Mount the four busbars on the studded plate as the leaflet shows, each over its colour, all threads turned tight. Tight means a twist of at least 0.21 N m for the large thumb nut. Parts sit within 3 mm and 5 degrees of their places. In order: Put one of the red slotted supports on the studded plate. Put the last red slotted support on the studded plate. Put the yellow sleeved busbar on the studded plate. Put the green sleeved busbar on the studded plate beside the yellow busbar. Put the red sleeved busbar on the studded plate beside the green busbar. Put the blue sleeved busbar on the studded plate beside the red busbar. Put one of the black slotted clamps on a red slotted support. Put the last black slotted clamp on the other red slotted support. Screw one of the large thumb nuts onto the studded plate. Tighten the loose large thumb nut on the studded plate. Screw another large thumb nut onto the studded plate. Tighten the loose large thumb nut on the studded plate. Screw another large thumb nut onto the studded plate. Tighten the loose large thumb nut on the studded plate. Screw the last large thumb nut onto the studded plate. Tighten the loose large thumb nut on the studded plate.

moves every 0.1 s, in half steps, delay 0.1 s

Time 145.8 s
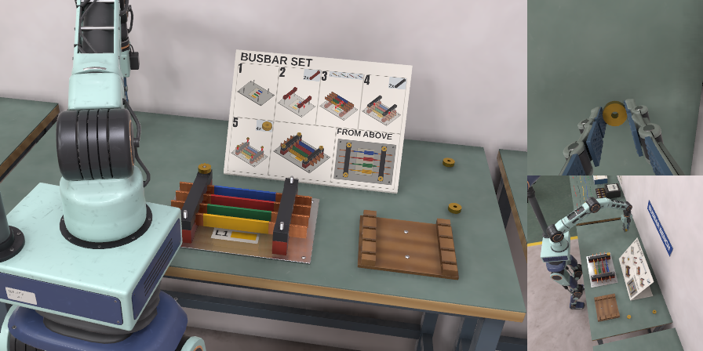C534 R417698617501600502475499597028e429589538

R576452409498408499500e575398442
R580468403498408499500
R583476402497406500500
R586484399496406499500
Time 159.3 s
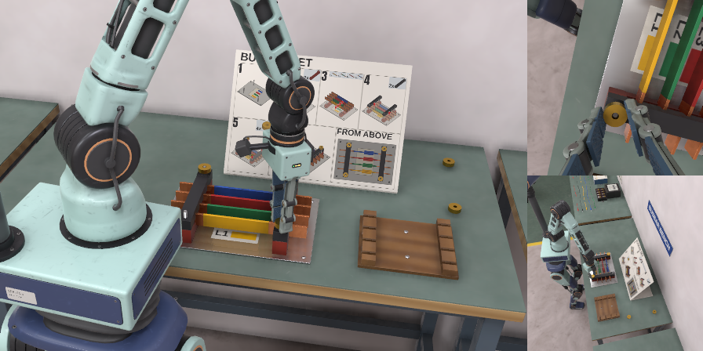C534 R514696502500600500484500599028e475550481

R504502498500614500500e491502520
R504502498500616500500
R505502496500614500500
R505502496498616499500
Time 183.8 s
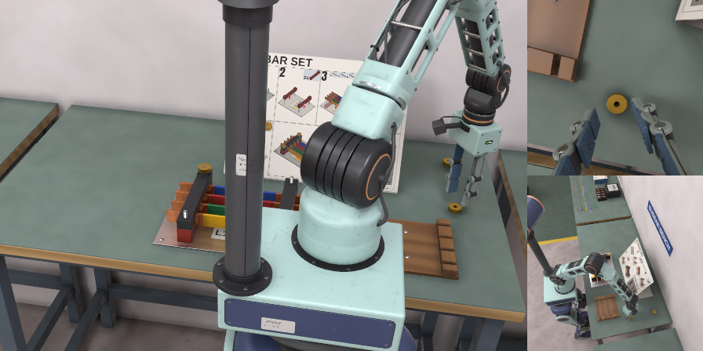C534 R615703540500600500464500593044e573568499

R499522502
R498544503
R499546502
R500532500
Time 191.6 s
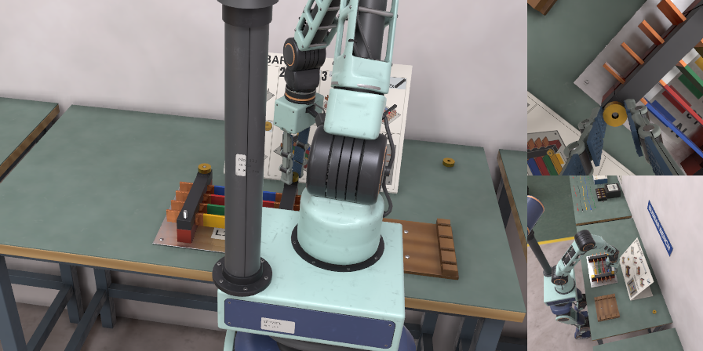C534 R521696545498600500420499440027e539554497

R500502500498616499500
R502502501499616502500
R502502501500612500500
R502502501500616500500
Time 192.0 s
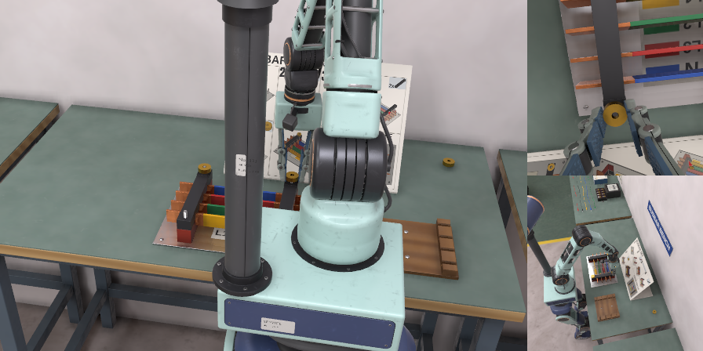C534 R521696545499600501402498521027e531553495

R502502501500616500500
R503502502500616500500
R503502502500616500500e468504500
R503502502500614500500
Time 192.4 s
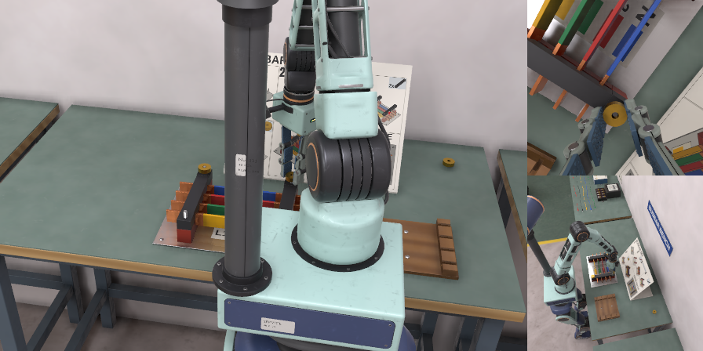C534 R521696545500600502453498588027e523553494

R503502502500616500500
R505502503498614499500
R506504502498616499500
R506502502501614498500
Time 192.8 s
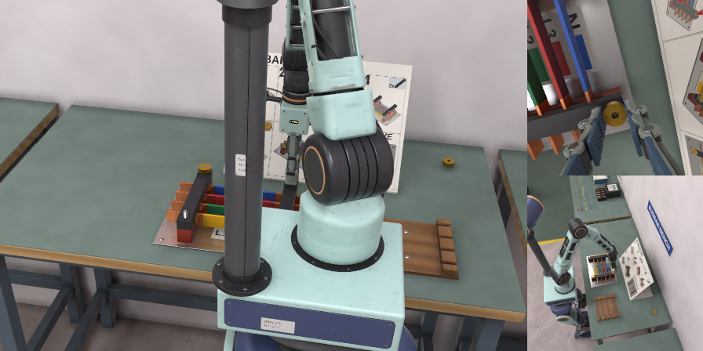C534 R521696545500600501537499593027e515554494

R506502502500614497500
R506502502500612497500
R508502503500590497500
R508502503500566497513
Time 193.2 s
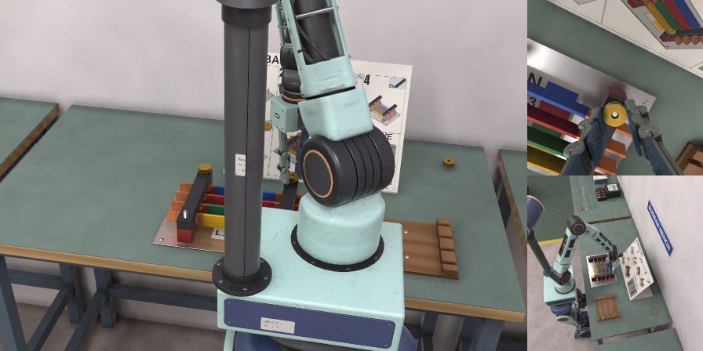C534 R521696544501600500593500536027e507556493

R508502503500536497500
hold
R500502500501500498500
hold
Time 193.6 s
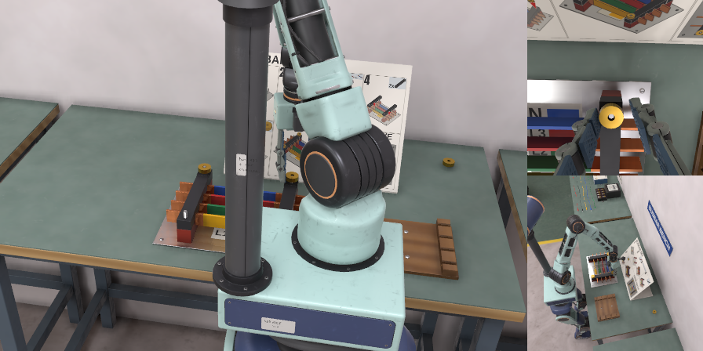C534 R522696545501600499599499513040e505557493

hold
hold
R500500500500452500500
R498500499500404500500
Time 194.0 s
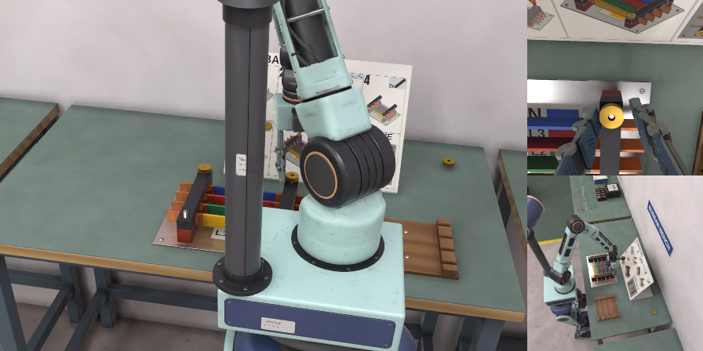C534 R522696545502600500598498518040e506557493

R501498498500386500500
R500498500500384500500
R498500499500386500500
R498500499500382500500
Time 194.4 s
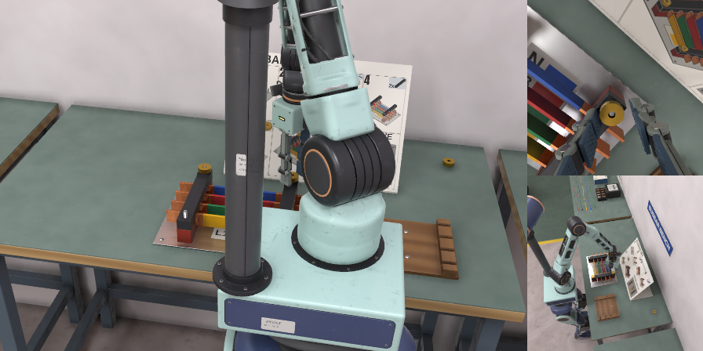C534 R522696545502600501552498586040e515554494

R500498500497386500500
R499498502500384500500
R499500502500386500500
R498500499500388500500
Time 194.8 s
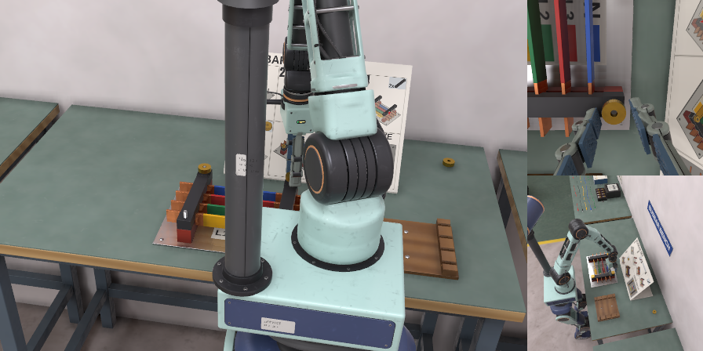C534 R522696545500600502468498595040e523553494

R500500500499386502500
R500500500499386502500
R500500500500386500500
R498500499500386500500
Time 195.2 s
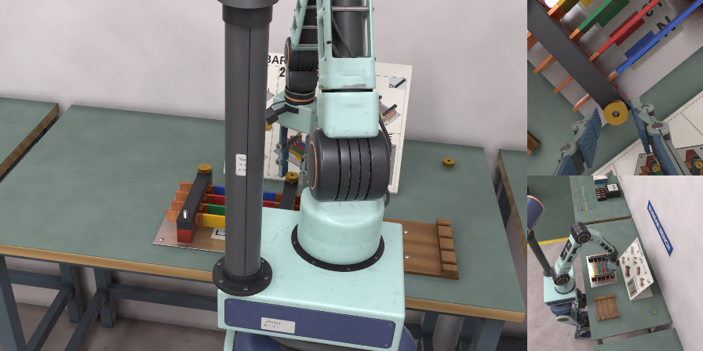C534 R522696545499600501407499538040e531553495

R498500499500386500500e547504506
R500500500502386501500
R500500500499386502500
R498500499500384500500
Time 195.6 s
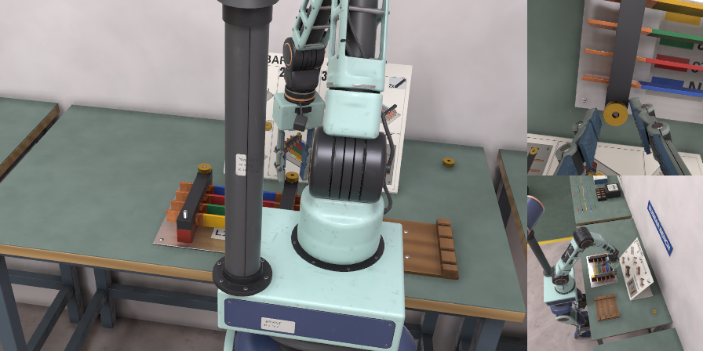C534 R522696545498600500411499454040e541555497

R500500500502388501500
R501500498500388500500
R500500500500384500500
R499500502500386500500
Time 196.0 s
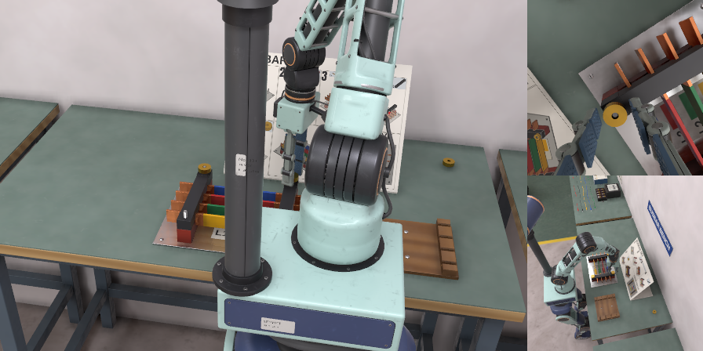C534 R522696544499600499477498403040e548557498

R500500500502384501500
R500500500502386501500
R498500499500386500500
R499500502500384500500
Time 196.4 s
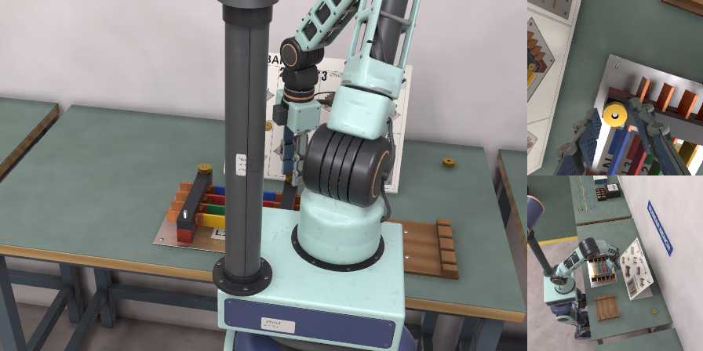C534 R522696545500600498559498419040e557560500

R500500500502386501500
R501500498502384501500
R500500497502384501500
R498500499500390500500
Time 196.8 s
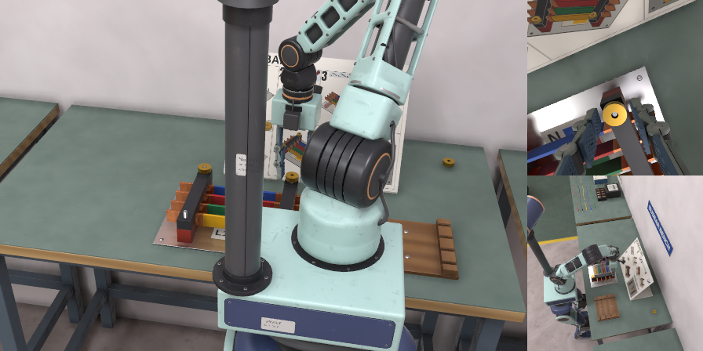C534 R522695545501600499600498493040e565564501

R499500502500408500500
R500500503500434500476
R500500500500466500500
hold
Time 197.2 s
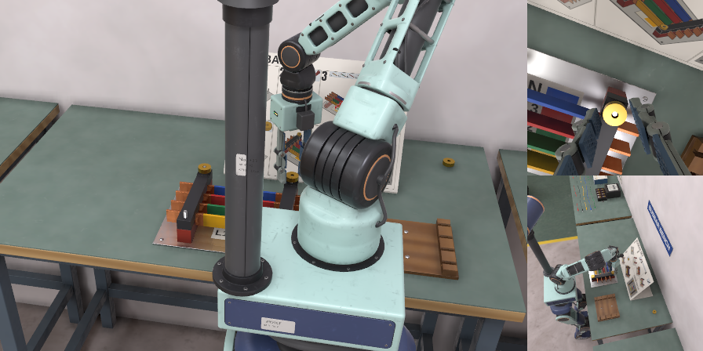C534 R522695545502600500586498551038e570568502

R501502498
R501502498500500500500
hold
hold
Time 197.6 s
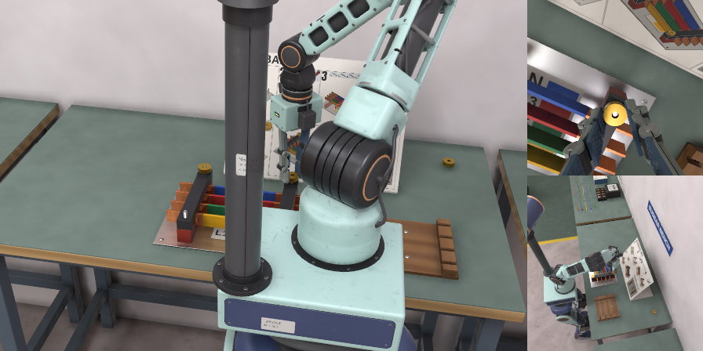C534 R522695545502600500585498553027e570568502

hold
R501502498500548500500
R501502498500596500500
R501502498498616499500
R501502498497618500500
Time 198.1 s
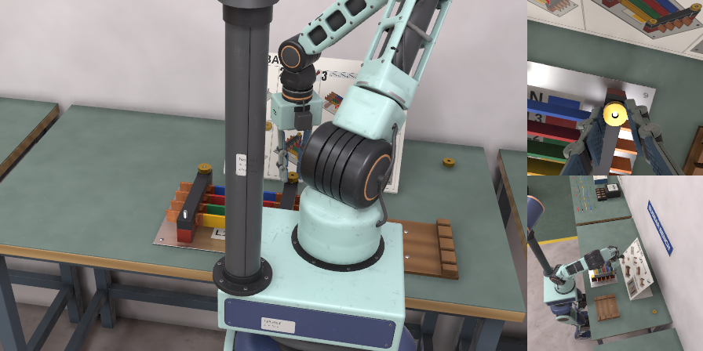C534 R522695545501600500599499511027e565564501

R501502498498618499500
R501502498498618499500
R501502498498616499500
R501502498498614499500
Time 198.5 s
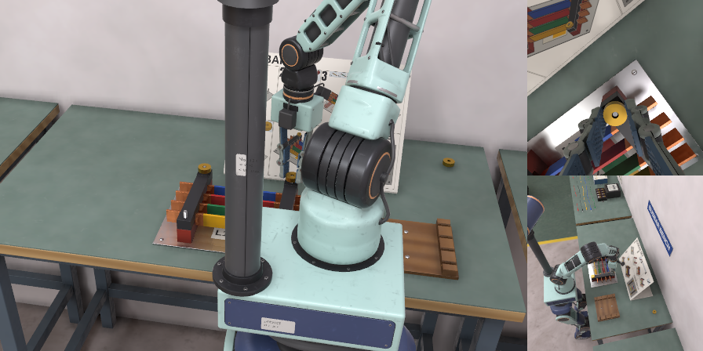C534 R522695545500600499572499430027e556559499

R500502500498614499500
R500502500497616498500
R500502500497614500500
R500504500497616500500
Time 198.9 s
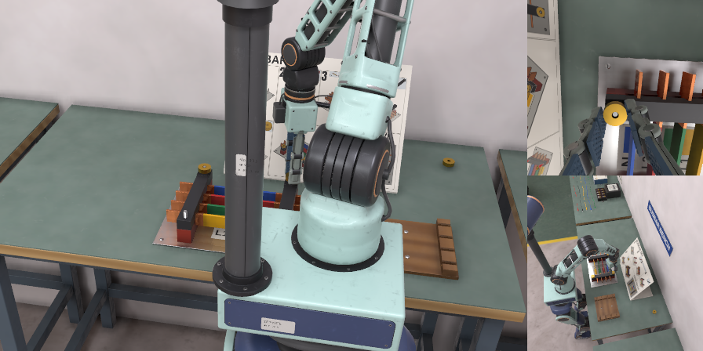C534 R522695545499600499493499400027e547556498

R500504500497612500500
R500504500497616500500
R500504500498614499500
R502504501498614499500
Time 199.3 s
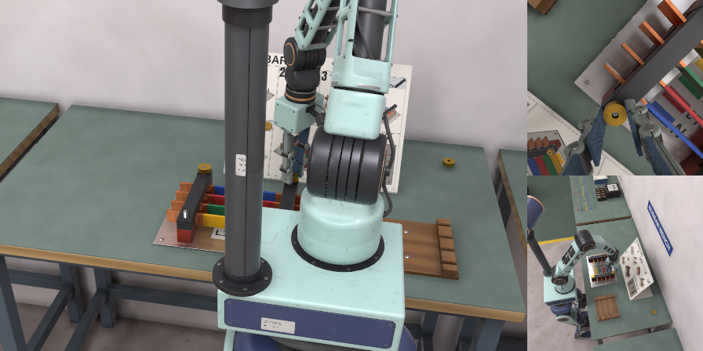C534 R522695545498600500420499440027e539554496

R502504501497616500500e471498499
R502504501497618500500
R502504501500614500500
R503504502500614500500
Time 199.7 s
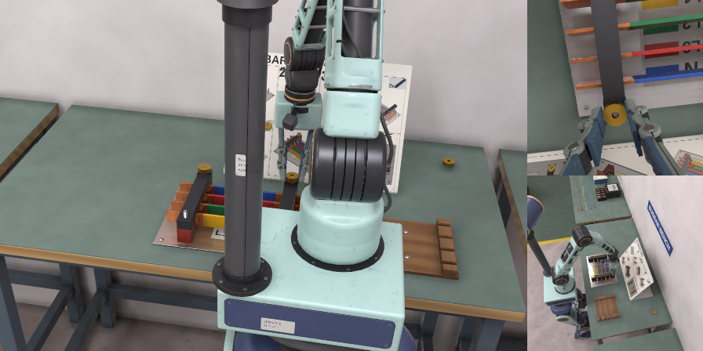C534 R521695544498600501402498522027e531553495

R503504502500616500500
R503504502500614500500
R503504502500614497500
R506504502498614499500
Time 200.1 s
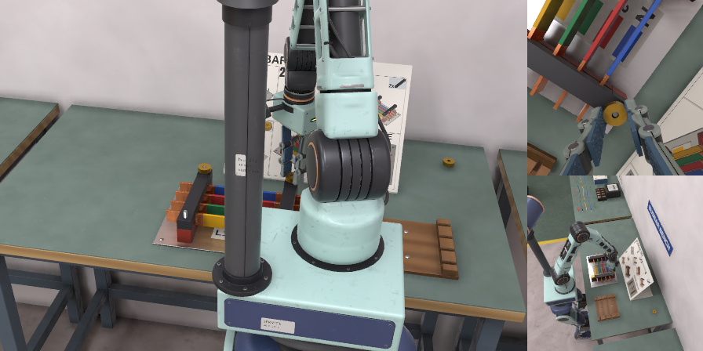C534 R521695544499600502453498588027e523553494

R506504502500616500500
R506504502500616497500
R506504502500616497500
R506504502500614497500e463508501
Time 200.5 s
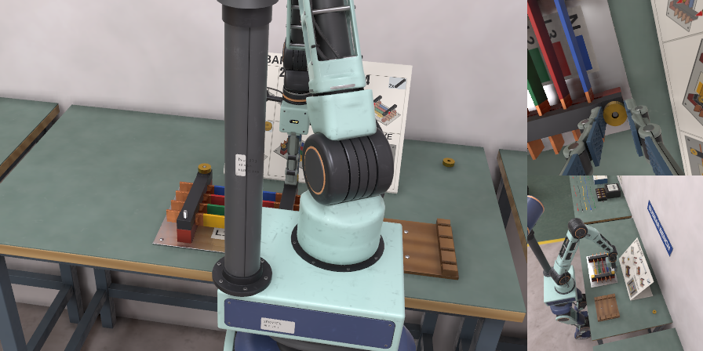C534 R521695545501600501537499593027e514554493

R507504500500614497500
R507504500498610499500
R507504500498594499500
R507504500500566497512
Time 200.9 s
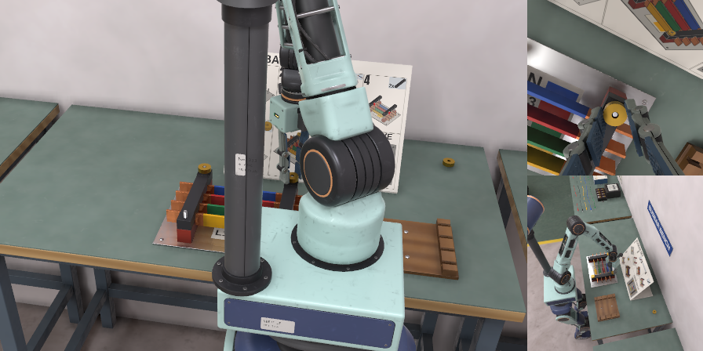C534 R521696545501600500593499536027e507556493

R507502500500536497500
hold
R502502501
hold
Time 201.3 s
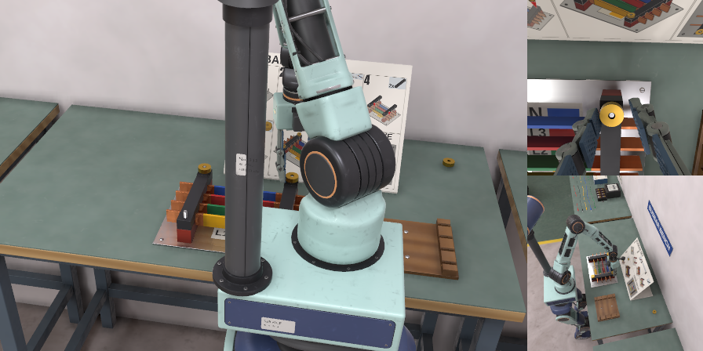C534 R522696545501600499599499513040e505557493

hold
hold
R500500500500452500500
R500500500500404500500
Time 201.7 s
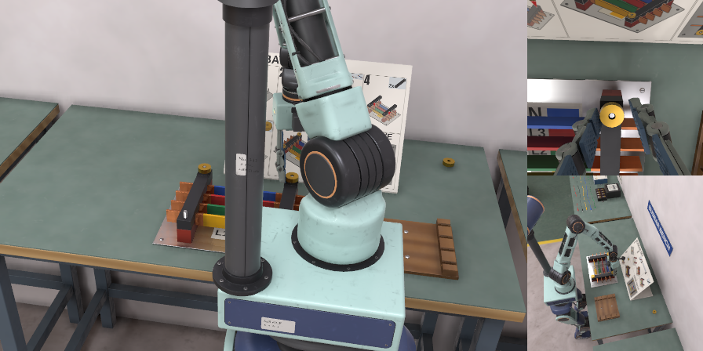C534 R522696545502600499598498518040e507557493

R500500500500388500500
R500500500500384500500
R498500499499382502500
R498500499499386502500
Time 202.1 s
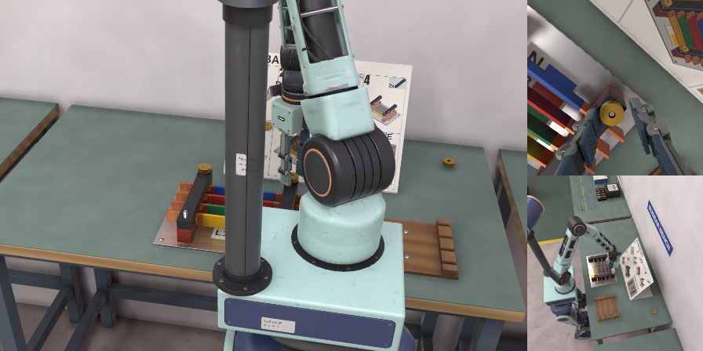C534 R522696545502600501551498586040e515554494

R500500500500388500500
R500500500500386500500
R500500500499384502500
R500500500499386502500
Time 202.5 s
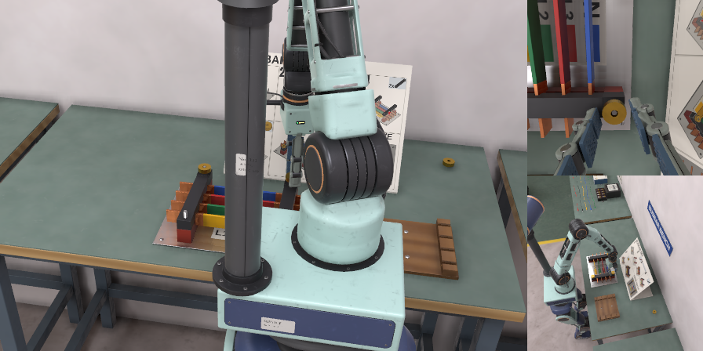C534 R522696545501600502468499595040e523553495

R499500502502386501500
R497500500502384501500
R498500499500388500500
R500500500500386500500
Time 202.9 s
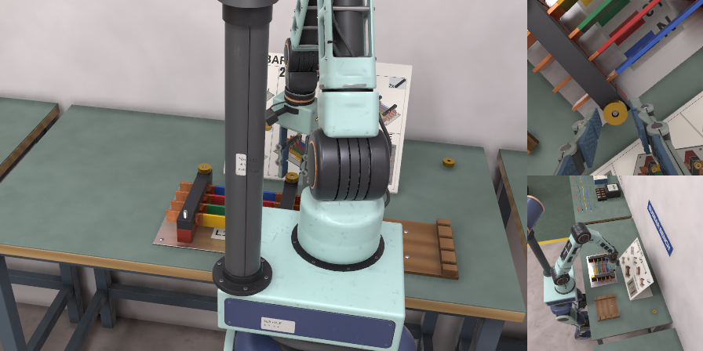C534 R522696545499600502408498538040e531553496

R500500500500384500500
R500500500500384500500
R498500499500386500500
R498500499500386500500
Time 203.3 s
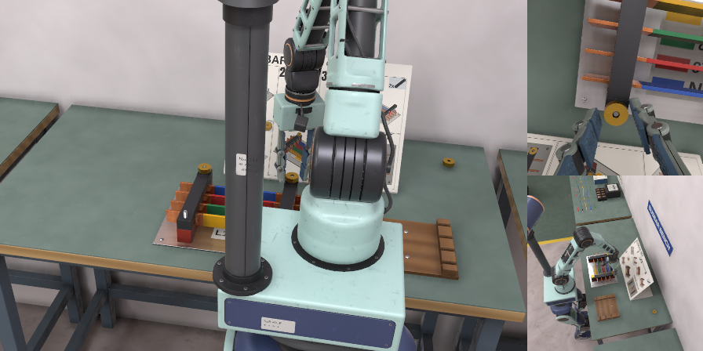C534 R522696545499600500411499453040e540554497

R500500500500388500500
R500500500500384500500
R500500500500386500500
R500500500500386500500
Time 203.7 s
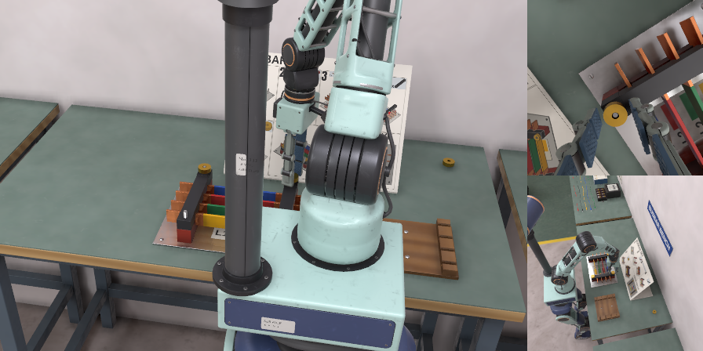C534 R522696545499600499477499403040e547557498

R500500500502384501500
R500500500502384501500
R498500499500384500500e547520506
R500500500500386500500
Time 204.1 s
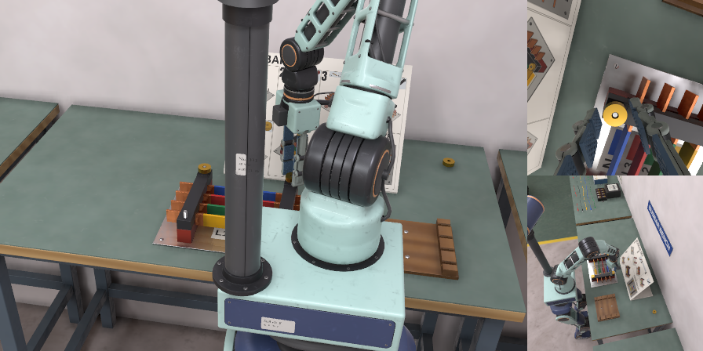C534 R522696545501600499560499420040e556560500

R500500500500388500500
R500500500502384501500
R500502500502384501500
R500500500500390500500
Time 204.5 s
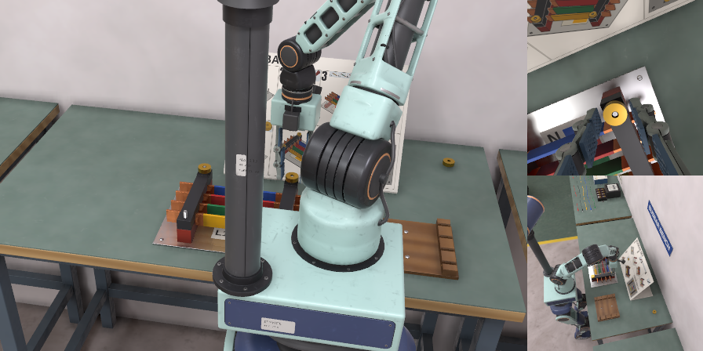C534 R522696545502600499600498493040e565565501

R498500499500410500500
R500500500500432500476
R501500498500464500500
hold
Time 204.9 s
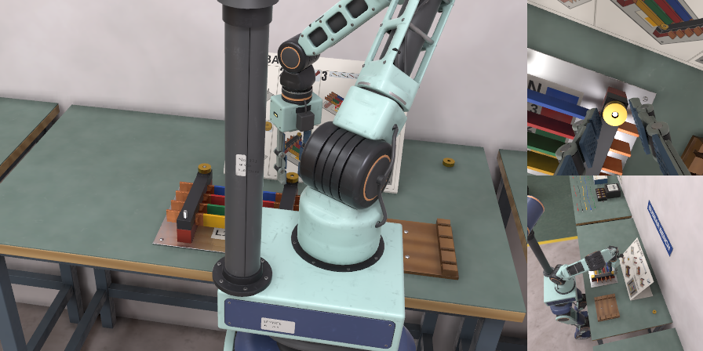C534 R522696545502600500586498551040e570568502

hold
hold
hold
hold
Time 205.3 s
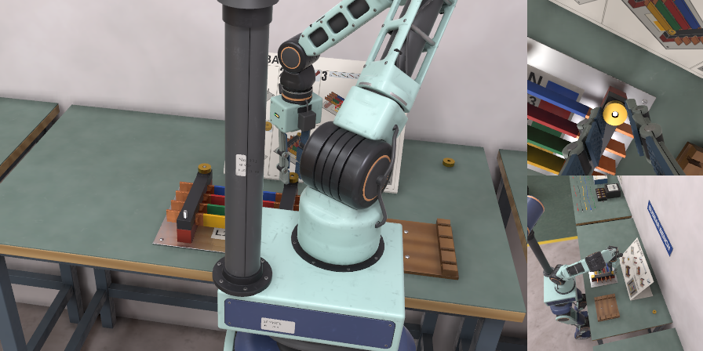C534 R522696545502600500585498552028e571568502

hold
hold
hold
R500502500500548500500
R500502500500596500500
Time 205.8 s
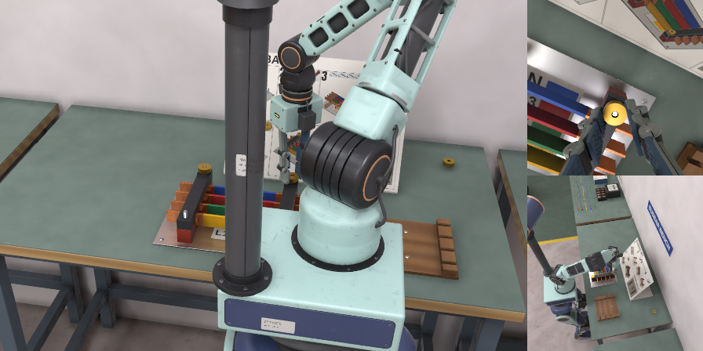C534 R522696545502600500587498549028e569567501

R500502500498612499500
R500502500498614499500
R500502500498616499500
R500502500500614500500
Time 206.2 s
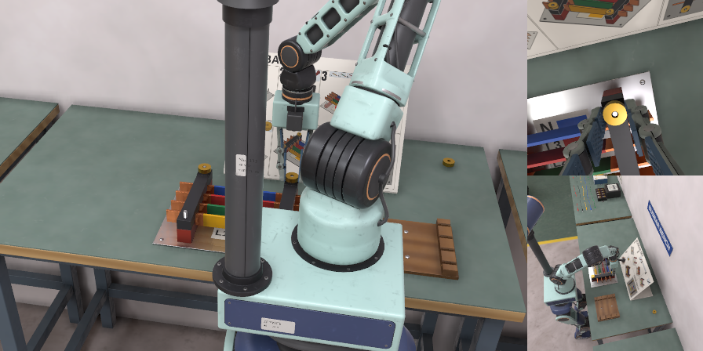C534 R522696545501600499594498467028e560562500

R500502500498614499500
R500502500498616499500
R500502500498616499500
R500502500498612499500
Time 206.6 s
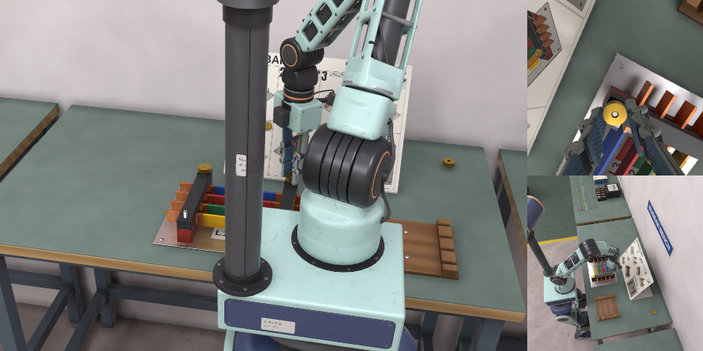C534 R521696545499600499535499406028e551558499

R503502500498614499500
R503502500498616499500
R503502500497616500500
R502502501497614500500
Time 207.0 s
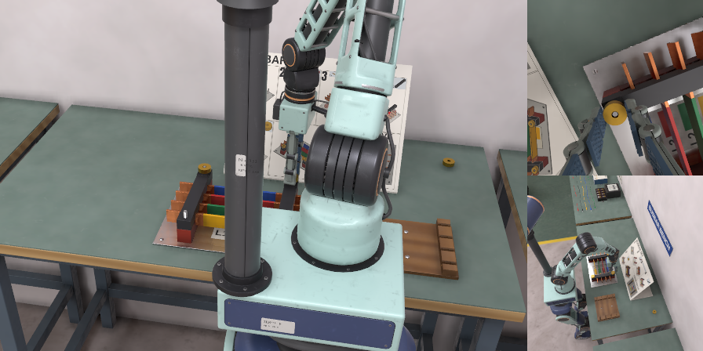C534 R521696545498600500453499412028e543555497

R502502501496616499500e470496501
R502502501497616500500
R503504500497616500500
R503504500500618500500
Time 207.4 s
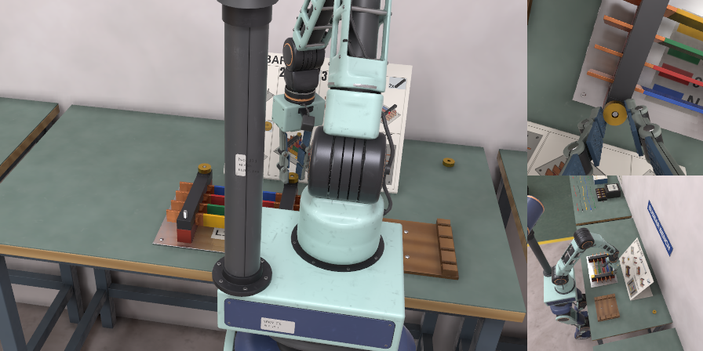C534 R521696545498600501402498478028e536554496

R503504500498616499500
R503504500498614499500
R503504500500614500500
R504504501500614500500
